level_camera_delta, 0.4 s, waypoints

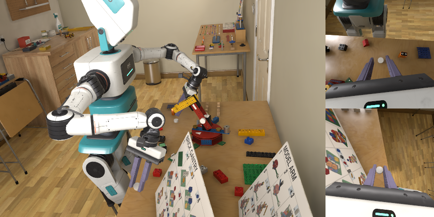R -165 690 854, -35 92 -18, -84 -23 49, 26. L 5 744 1535, -55 83 -4, -7 0 100, 45. Base. Camera 1607, -4 42 91, 99 10 0

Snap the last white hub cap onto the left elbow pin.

R540467610533511497495 L495518500500498503500 B500500500
